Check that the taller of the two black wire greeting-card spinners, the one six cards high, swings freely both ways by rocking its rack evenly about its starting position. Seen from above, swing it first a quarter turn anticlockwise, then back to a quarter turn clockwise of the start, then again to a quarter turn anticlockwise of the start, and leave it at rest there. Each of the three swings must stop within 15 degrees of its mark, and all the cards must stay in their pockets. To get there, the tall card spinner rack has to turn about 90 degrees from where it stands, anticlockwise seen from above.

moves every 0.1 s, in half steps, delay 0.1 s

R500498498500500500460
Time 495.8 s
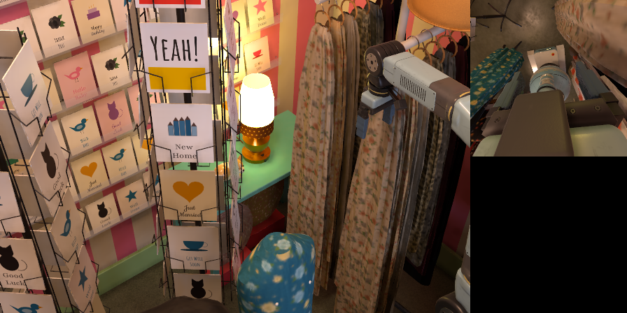C541 R593780601500600500580500560094e639718500

R495496495502500502460
R484492487504500503460
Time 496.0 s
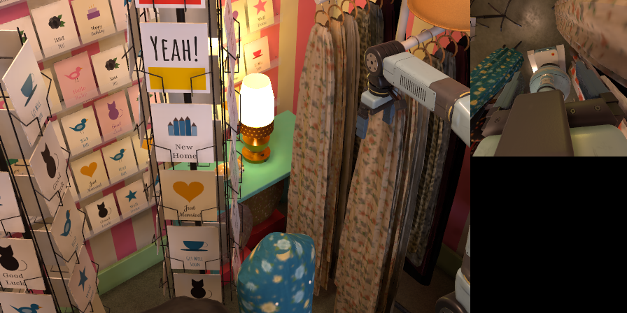C541 R592780600499600500580500560088e640718499

R467482473505498505460
R445470458508496510460
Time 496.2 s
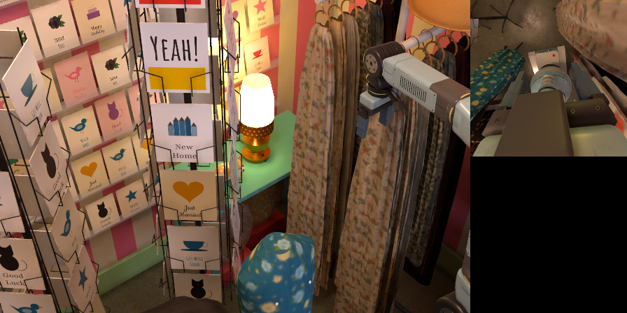C541 R589778598498600502580500560070e640718497

R433458449512494513460
R427450446513494515460
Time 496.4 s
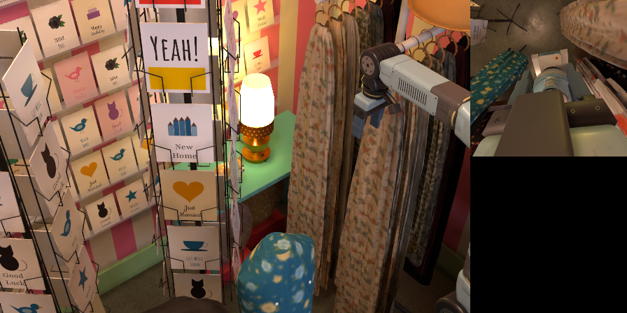C541 R582774592493600506578501562052e642718493

R426446446513494517460
R427442446513494517460
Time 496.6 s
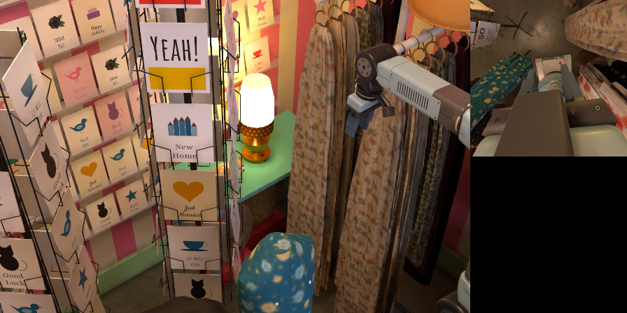C541 R574768587487599511577503564034e644717489

R429440446513494517466
R429436448513494517500
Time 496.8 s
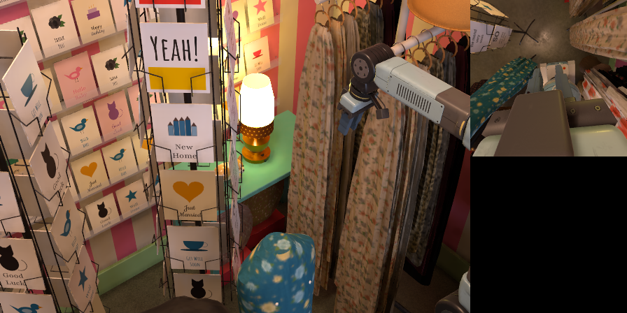C541 R566762581481597515575504566016e646718485

R429436448513494517500
R429436448515492517500
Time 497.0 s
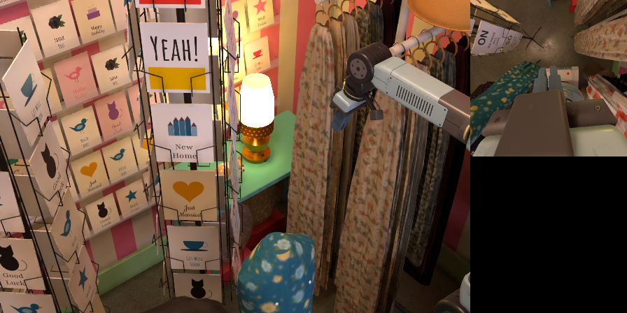C541 R558756575475595519573506568000e647718483

R429436446517492518500
R431436449517492518500
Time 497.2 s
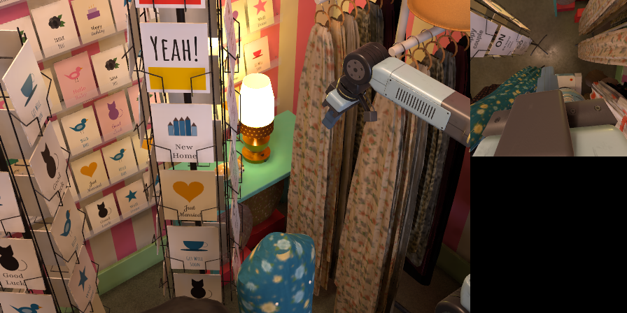C541 R550749570468592524571506570000e648718481

R431432449516492520500
R431432449516490520500
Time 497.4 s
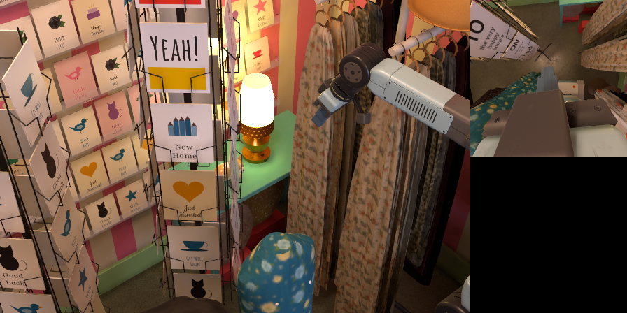C541 R543742564461588529569507573000e649718479

R429432446518488522500
R431432447520490523500
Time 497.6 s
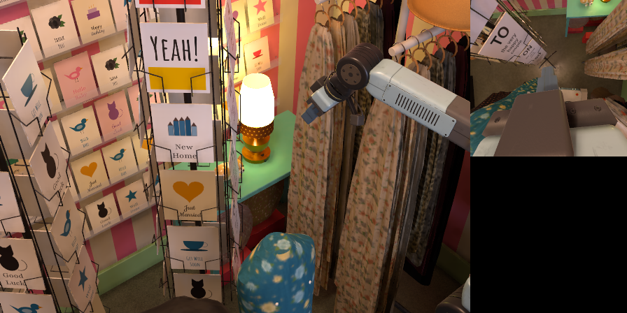C541 R535735558453582532565507576000e650718478

R431432447520490523500
R429432446518488522500
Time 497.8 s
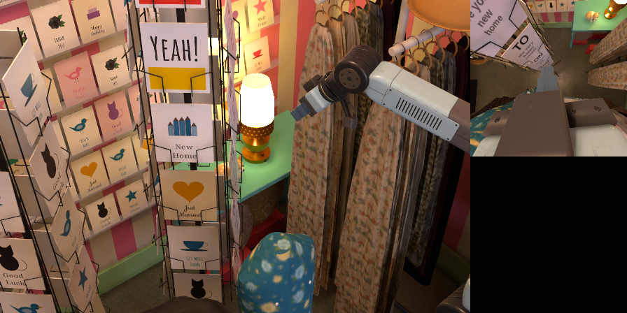C541 R528728553446576537562506579000e650718477

R432432445520486523500
R432432445520486523500
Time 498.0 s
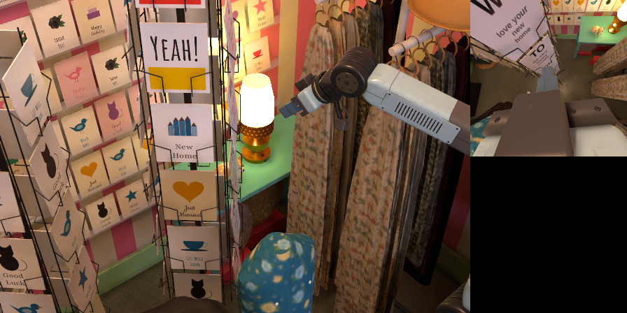C541 R520721547438569539557505582000e650718477

R432430443519486524500
R432432445521486525500
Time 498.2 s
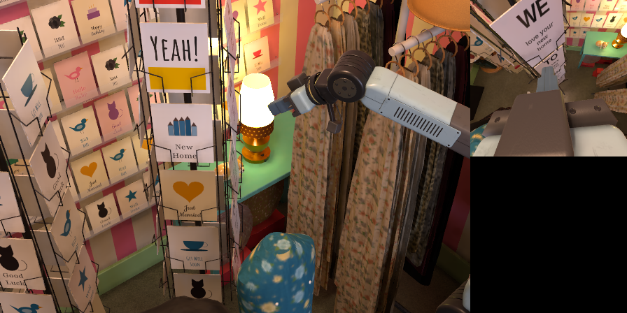C541 R513713541431560540553504585000e649718477

R438438444520486523500
R447448452516488520500
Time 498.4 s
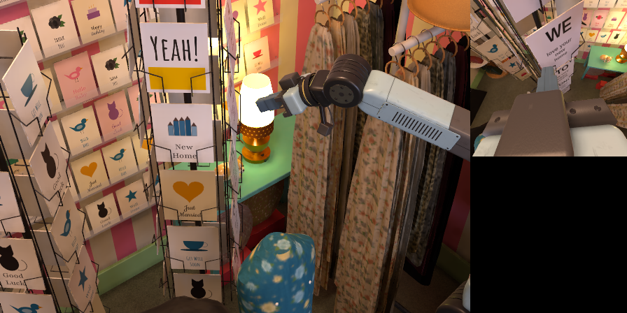C541 R506707535424551540548502588000e648718478

R462460466511490515500
R478474477506494509500
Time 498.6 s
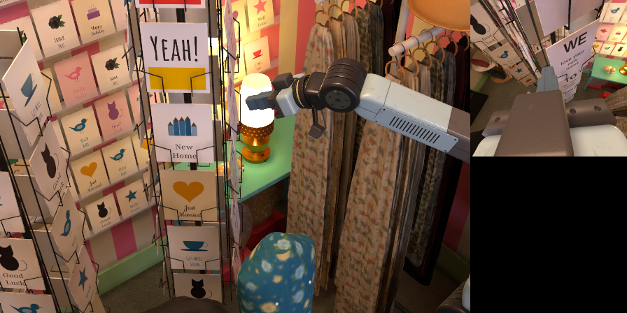C541 R502702531420545540545500590000e647718479

R488486489503496505500
hold
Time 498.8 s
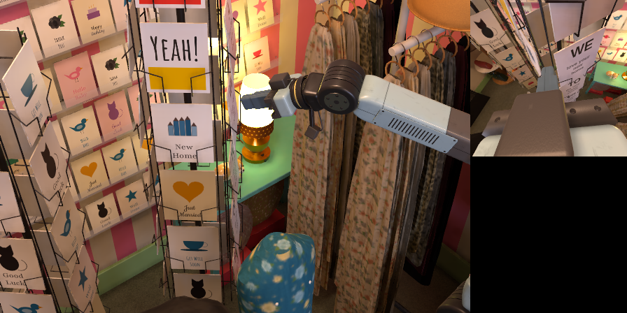C541 R500701529419543539543500590000e647718479

hold
hold
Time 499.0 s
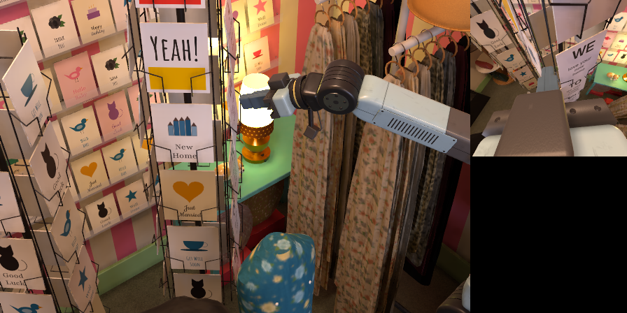C541 R500701529418543539543500590000e647718479

hold
hold
R502496498
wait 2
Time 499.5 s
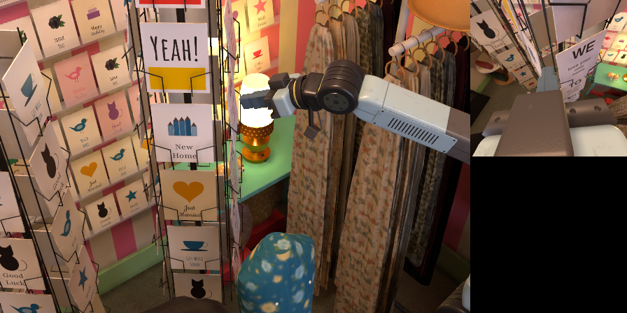C541 R500701529418543539543500590000e647718479

hold
R489498504500502500500
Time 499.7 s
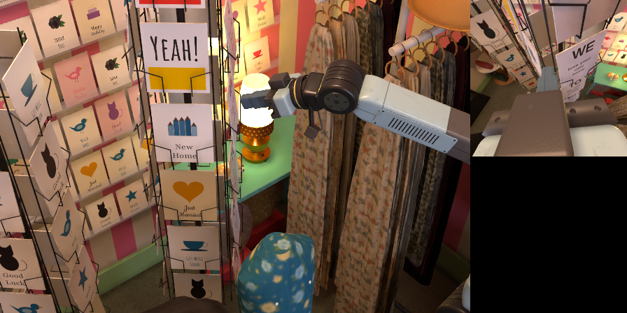C541 R500701529418543539543500590000e647718479

R476500507
R465504513500502500500
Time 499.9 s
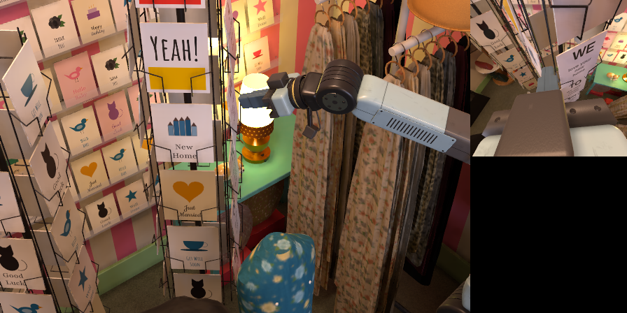C541 R498701530419543540544500590000e645718481

R462500515
R465498513
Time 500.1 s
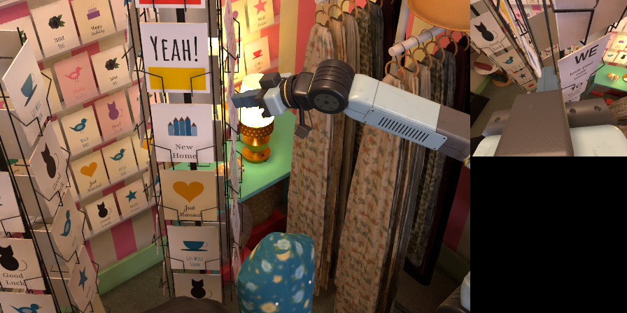C541 R493701532419543540544500590000e641718484

R473498513
R478496510
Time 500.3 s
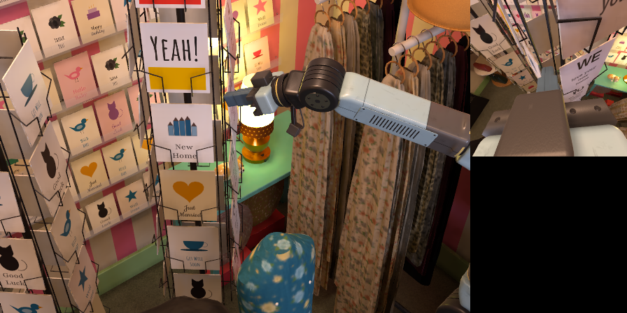C541 R490701533419543540544500590000e638718487

R477498512
R478498510
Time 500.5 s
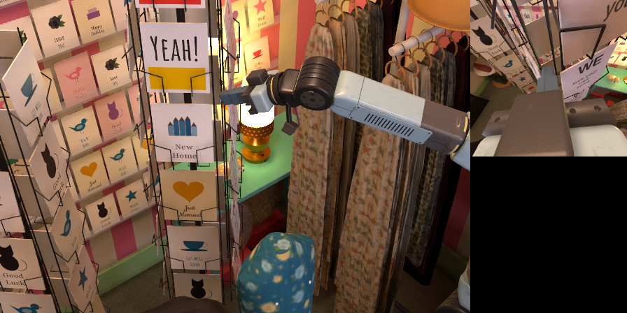C541 R488701535419543540544500590000e636718489

R484498509
R494498509500498502500
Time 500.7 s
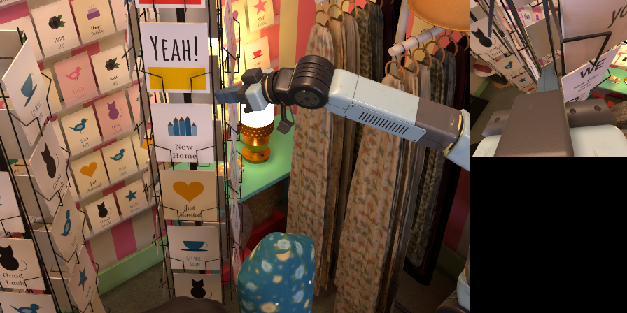C541 R486702536419543540544500590000e634718491

R506496511502494502500
R519496518502488500500
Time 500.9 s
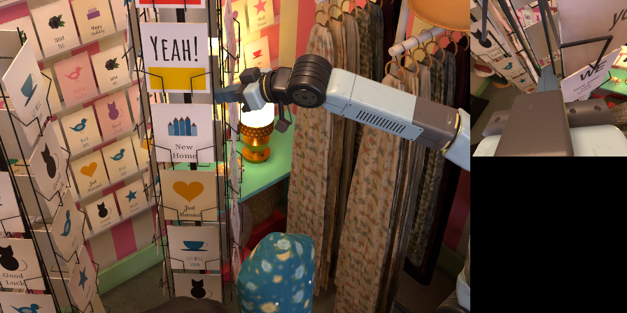C541 R486701537418542538542500591000e635718491

R527500528500482498500
R533498548498476500500
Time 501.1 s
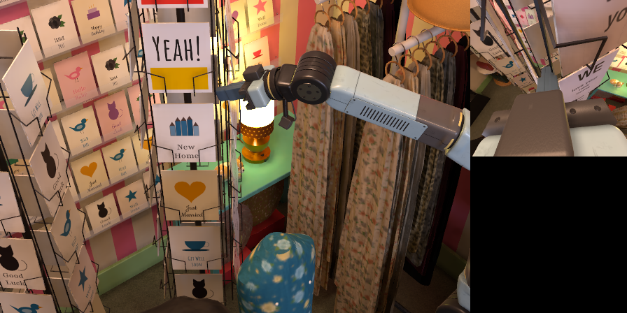C541 R488702540416542533536500593000e636718490

R532498560500472500500
R528496569500470500500
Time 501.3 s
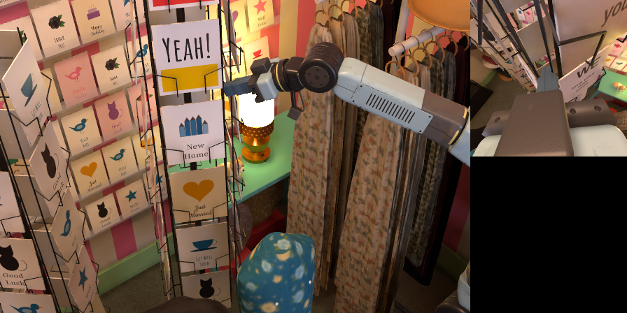C541 R492702546413542524526500596000e637718490

R520496572500470500500
R508496571500470500500
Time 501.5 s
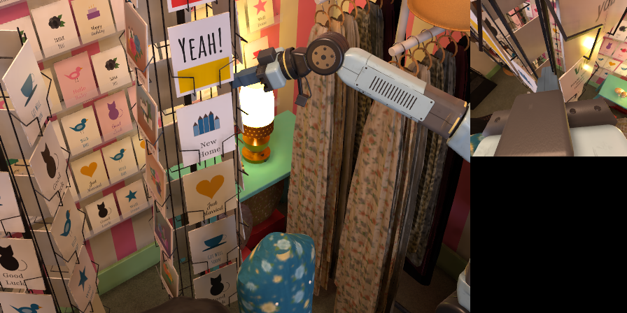C541 R494701553411543514515500599000e636718494

R499498571500468500500
R487498571500468500500
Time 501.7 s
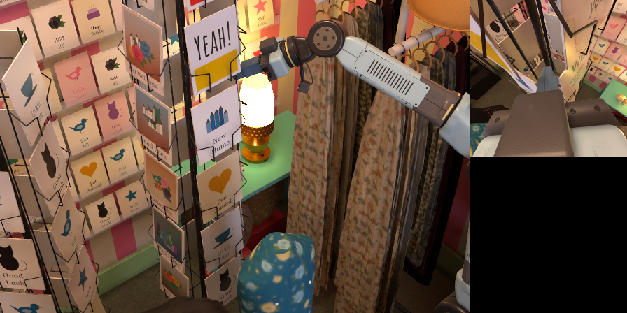C541 R494701561410543503503500600000e631719501

R479498569500470500500
R476500556500474500500
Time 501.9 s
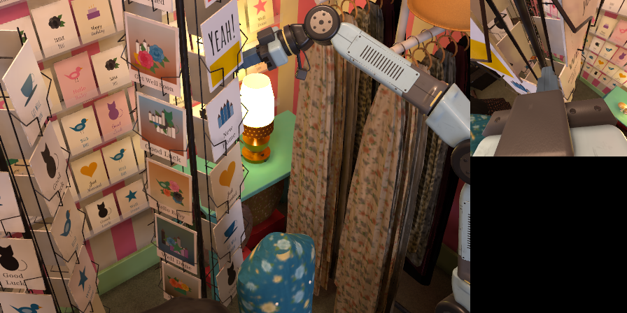C541 R492701568410543493492500600000e625721511

R477500540500480502500
R485496523500488502500
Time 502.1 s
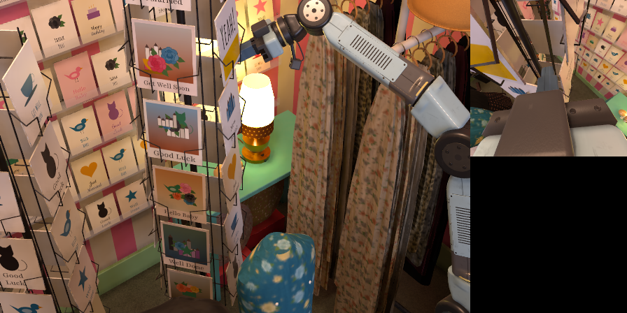C541 R489702573411542485484500599000e620723519

R491496514500492500500
R495496505
